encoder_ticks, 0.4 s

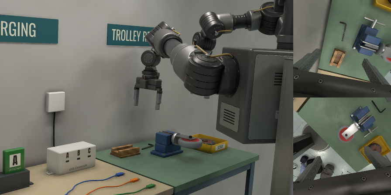R joints 125 -14 -106 80 -71 37 92, 467 90 1141, 1 1 -100, 100 7 1, 110. L joints 108 5 -135 44 -75 42 72, 678 248 1053, -3 5 -100, -81 -59 -1, 110. Torso joints 767. Base. Camera -1016 755 1352, 95 -28 -15, -28 -96 6
3468,1893,847,2963,1239,2467,3093,110,3282,2110,508,2554,1193,2528,2873,110,767,0,0,2048

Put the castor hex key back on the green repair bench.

done
